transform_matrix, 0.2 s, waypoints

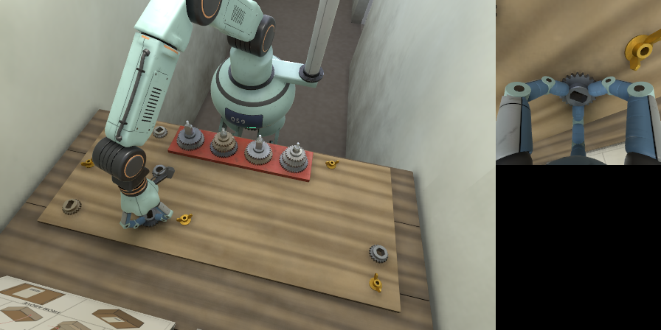R 524 -135 19, 1 0 -100, 87 49 1, 29, tips 0 -23 132, 20 12 131, -19 11 131. Base. Camera 805 176 730, -58 -11 -81, -24 97 3
matrix: -0.493 0.870 0.006 0.524 0.870 0.493 0.002 -0.135 -0.001 0.006 -1.000 0.019; gripper: 0.029; thumb: 0.000 -0.023 0.132; index: 0.020 0.012 0.131; middle: -0.019 0.011 0.131
base: 0.000 0.000 0.000

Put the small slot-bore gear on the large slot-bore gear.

matrix: -0.502 0.865 0.009 0.524 0.865 0.502 -0.005 -0.135 -0.009 0.005 -1.000 0.020; gripper: 0.014; thumb: 0.000 -0.015 0.127; index: 0.007 0.004 0.123; middle: -0.007 0.004 0.123
